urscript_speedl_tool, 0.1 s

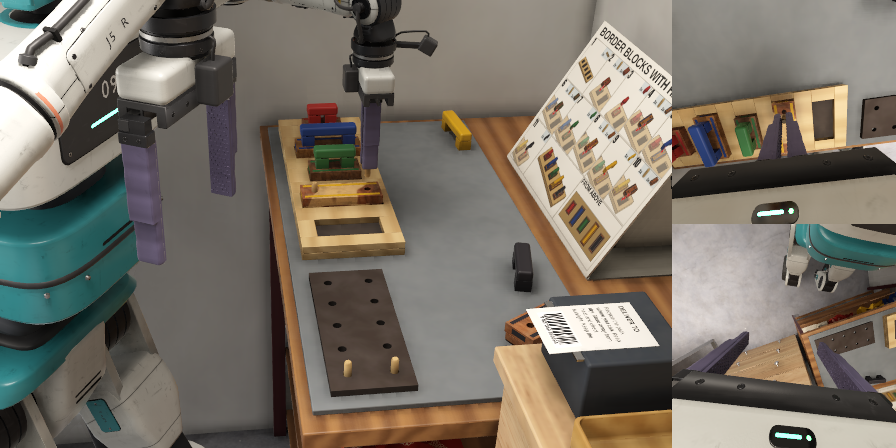R -132 437 769, 0 100 0, 36 0 93, 128. L 66 666 1364, 0 100 0, 13 0 -99, 9. Base. Camera 1591, 1 50 87, 100 -2 0

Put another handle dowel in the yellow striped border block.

speedl(in_tool([0.000, 0.000, 0.000, 0.00, 0.00, 0.00]), a=5) # right
rq_move(0) # right
speedl(in_tool([0.000, -0.002, 0.071, 0.00, 0.00, 0.00]), a=5) # left
rq_move(255) # left
set_base([0.000, 0.000, 0.00])
